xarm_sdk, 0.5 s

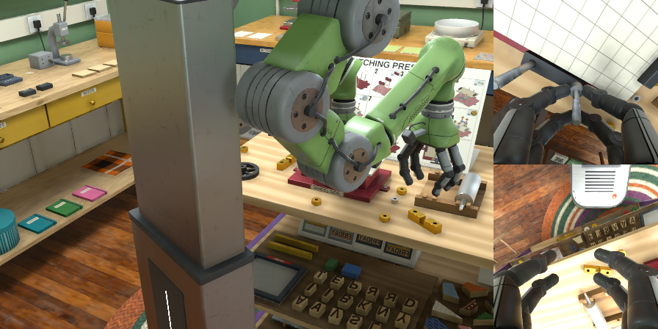R 346 -188 184, 0 0 -100, -3 100 0, 48, tips 18 -32 146, 18 32 147, -18 32 146, -18 -32 147. L 402 112 89, -6 -7 -100, 79 -61 0, 12, tips 18 14 146, 18 -14 146, -18 -6 143, -18 6 143. Base. Camera -522 -784 715, 51 74 -43, 81 -59 -4
right.set_servo_cartesian([345.7, -188.3, 183.9, -180.0, 0.2, -178.4])
right.set_gripper_position(321)
right.move_thumb(18.3, -31.7, 146.4)
right.move_index(18.4, 31.9, 146.6)
right.move_middle(-18.4, 31.9, 146.5)
right.move_ring(-18.4, -32.0, 146.7)
left.set_servo_cartesian([401.9, 111.9, 89.0, 179.9, 5.3, 52.3])
left.set_gripper_position(80)
left.move_thumb(18.4, 14.1, 145.5)
left.move_index(18.4, -13.8, 145.6)
left.move_middle(-18.4, -5.7, 143.1)
left.move_ring(-18.4, 6.0, 143.1)
base.move(0.0, 0.0, 0.0)

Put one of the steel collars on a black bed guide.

right.set_servo_cartesian([345.8, -188.6, 183.9, -180.0, 0.1, -178.4])
right.set_gripper_position(324)
right.move_thumb(18.3, -32.2, 146.3)
right.move_index(18.4, 32.0, 146.5)
right.move_middle(-18.4, 31.9, 146.4)
right.move_ring(-18.4, -31.9, 146.6)
left.set_servo_cartesian([401.6, 111.9, 84.6, 179.9, 5.2, 52.3])
left.set_gripper_position(2)
left.move_thumb(19.0, 2.3, 140.5)
left.move_index(17.4, 1.4, 139.5)
left.move_middle(-18.4, 2.3, 139.6)
left.move_ring(-18.4, -1.4, 139.4)
base.move(0.1, 0.0, 0.0)
